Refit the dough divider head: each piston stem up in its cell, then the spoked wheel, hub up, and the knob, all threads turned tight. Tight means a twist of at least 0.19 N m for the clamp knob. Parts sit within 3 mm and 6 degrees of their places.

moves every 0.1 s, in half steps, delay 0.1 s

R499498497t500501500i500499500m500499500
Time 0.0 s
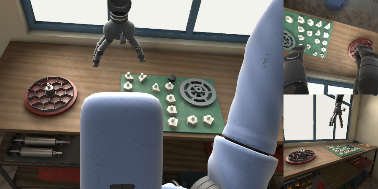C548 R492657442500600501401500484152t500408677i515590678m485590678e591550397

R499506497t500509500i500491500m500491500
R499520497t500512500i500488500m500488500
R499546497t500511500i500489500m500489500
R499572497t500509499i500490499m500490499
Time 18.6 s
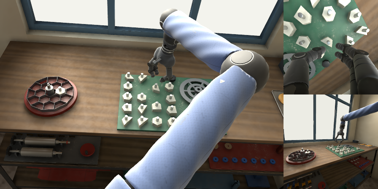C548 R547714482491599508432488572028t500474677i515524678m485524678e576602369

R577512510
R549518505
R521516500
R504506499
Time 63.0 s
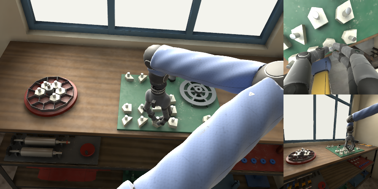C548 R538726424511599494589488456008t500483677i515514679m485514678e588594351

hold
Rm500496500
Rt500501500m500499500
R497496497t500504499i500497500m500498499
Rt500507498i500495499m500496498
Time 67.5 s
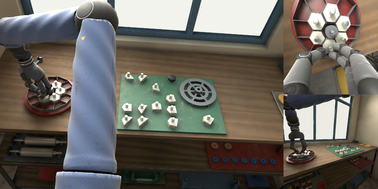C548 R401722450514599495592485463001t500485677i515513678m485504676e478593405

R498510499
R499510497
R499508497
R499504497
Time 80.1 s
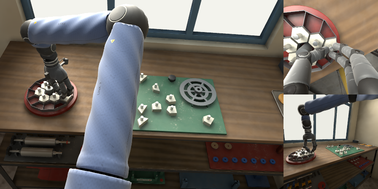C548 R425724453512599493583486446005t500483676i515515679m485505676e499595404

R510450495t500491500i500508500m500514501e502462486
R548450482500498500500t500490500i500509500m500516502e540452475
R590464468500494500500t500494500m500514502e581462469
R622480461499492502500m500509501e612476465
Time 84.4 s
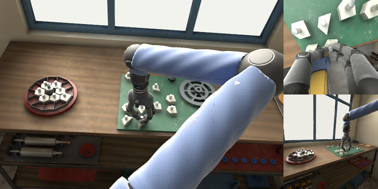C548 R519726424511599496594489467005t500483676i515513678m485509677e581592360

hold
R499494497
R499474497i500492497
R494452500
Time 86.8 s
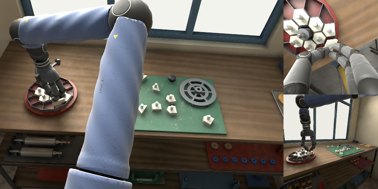C548 R419717442510599494584488447001t500485676i515513678m485505676e501589402

R499498497
Ri500491496
hold
R499502502499496497500
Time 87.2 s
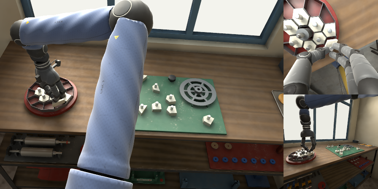C548 R419717442510599494584489447001t500485676i515513678m485505676e501589402

R501506504497494495500
R499508504497494495500
R498508499
R499508497
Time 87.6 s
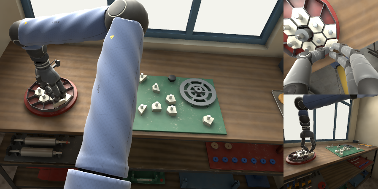C548 R419719443513599493586486450001t500485676i515513678m485505676e498590402

R499510497
R498510499
R498510499
R499508497
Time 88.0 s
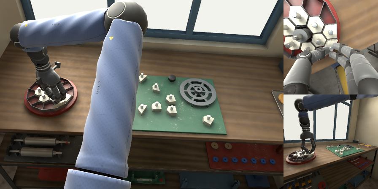C548 R420722443513599493586486450001t500485676i515513678m485505676e498591403

R499508497
R499508497
R498508499
R496506499
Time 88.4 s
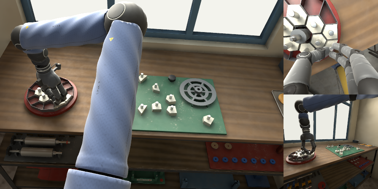C548 R420724443513599493586486450001t500485676i515513678m485505676e498593404

hold
R499500497
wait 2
Rt500503499i500494498
R499498497t500501500i500499500
R499496497t500499500i500501500m500501500
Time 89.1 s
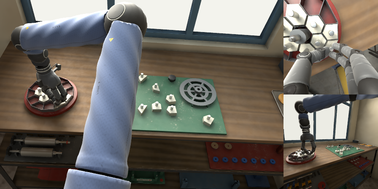C548 R420724443513599493586486450002t500485676i515513678m485505676e498593404

R498490499t500497500i500503500m500503500e496494499
R499472497t500496499i500504499m500505500e498482493
R505452497t500493500i500506500m500510501
R544450499t500490500i500509500m500515501
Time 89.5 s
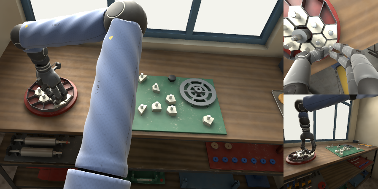C548 R420720443513599493586486450010t500481676i515517678m485510676e498589402

R587462503t500493501m500514502
R617480502499502502500
R623490502m500505501e601490472
R625496502e598492468
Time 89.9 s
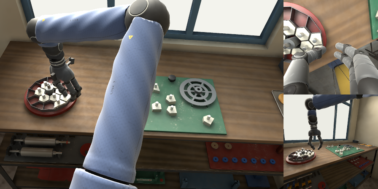C548 R442715444511599493585487449027t500474677i515524678m485523678e518585396

R621496501e590496468
R621496501500500500500e591500464
R623498502e591500460
R625498502e587502458
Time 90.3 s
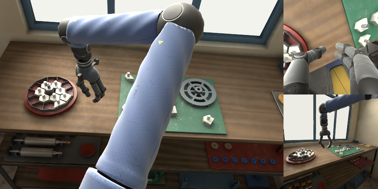C548 R468714445511599493585488449028t500474677i515525678m485524678e538584388

R625498502500500500500e583504457
R623496502e580502454
R623498502e575506455
R623498502e572508454
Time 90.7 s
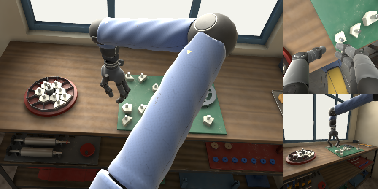C548 R495715445510599493585488449028t500474677i515525678m485524678e555584378

R623498504502500501500e570510453
R625498502e565510454
R621500501e558512458
R609504501501502498500e547516465
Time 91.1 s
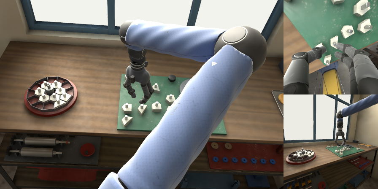C548 R522715446509599494586489449028t500474677i515525678m485524678e569585367

R592508502e538516472
R565514502e526518485
R538518500e514518496
R515514499e506514502
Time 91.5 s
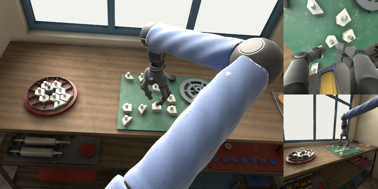C548 R537718446509599494585489449028t500474677i515525678m485524678e575588363

R503502499
hold
hold
R498510499t500504500i500496500m500496500
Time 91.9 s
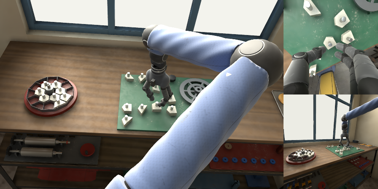C548 R537719446510599494585489449028t500474677i515525678m485524678e576588363

R499522502t500505500m500495500e508532509
R500528500t500505500i500495500e514544509
R500524500t500505500i500495500m500495500e515542507
R499516497t500505500i500495500m500495500
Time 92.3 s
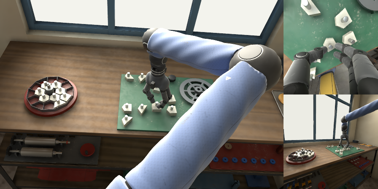C548 R538725447510599494585489449018t500479677i515520678m485519678e577595364

R496508499t500505500i500495500m500495500
Rt500505500i500495500m500495500
Rt500505500i500495500m500495500
Rt500505500i500499500m500495500
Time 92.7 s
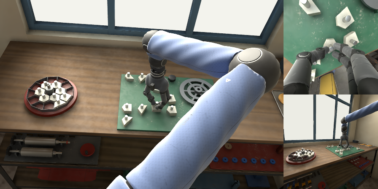C548 R537726447510599494585488449007t500485677i515515678m485513678e578596365

Rt500500499m500495500
Rm500495500
Rt500503499i500496499m500499500
Rt500508498i500494498m500498498
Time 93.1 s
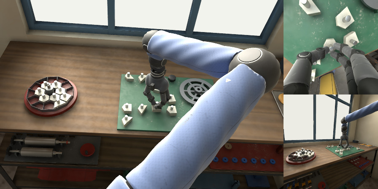C548 R537726447510599494585489449005t500485676i515515678m485508678e578596365

Rt500509498i500493498m500498498
Rt500508497
R499494497t500504498i500495498m500501500
R499474497t500503499
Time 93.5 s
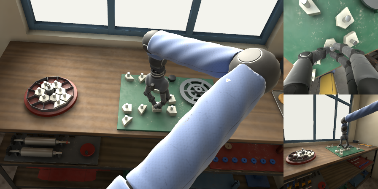C548 R537726447510599494585489449001t500488676i515516679m485507676e578596365

R492450498
R468428496i500494498
R439420495e469450505
R403436494t500505498e451450522
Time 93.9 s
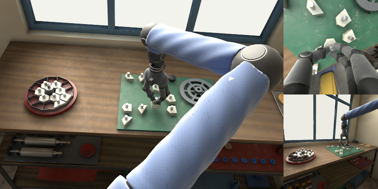C548 R532714446509599494585489449002t500487677i515516678m485508677e575589363

R380460493i500493498m500499500e442468538
R368482491t500506497m500498499e439488548
R366492491t500507497i500492497e438496549
R366496491i500491497m500498499e435500553
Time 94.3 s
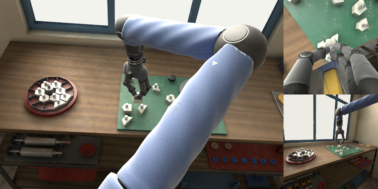C548 R506709445510599494585488449001t500488676i515516679m485507676e562583372

R366496491e430502553
R365496490e427502552
R365496490e423504551
R366498491500502500500e419506550
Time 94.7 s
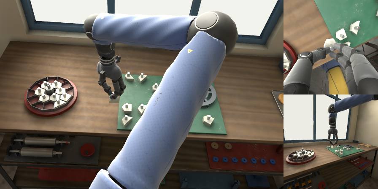C548 R478709444510599494585488449000t500488676i515516679m485506676e546582383

R366498491e418508547
R366498493e412508545
R366496491e409508542
R366498491e406508539
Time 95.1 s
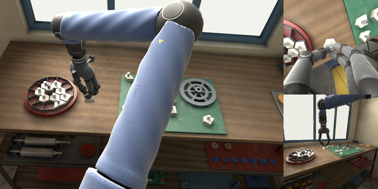C548 R450709442511599494584488448000t500488676i515516679m485506676e526583392

R366498491e395496532
R366500491e393498527
R369504490501502503500e397510526
R383514492
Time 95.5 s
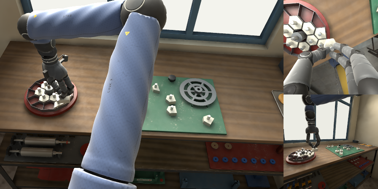C548 R422710440510599494584488447000t500488676i515516679m485506676e504582398

R403522494
R440534496
R472538497
R492524498
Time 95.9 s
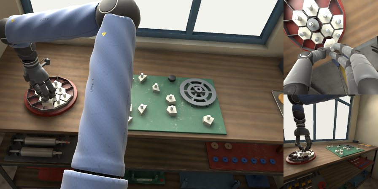C548 R408716440510599494584489447000t500488676i515516679m485506676e492588402

hold
hold
hold
R498498499
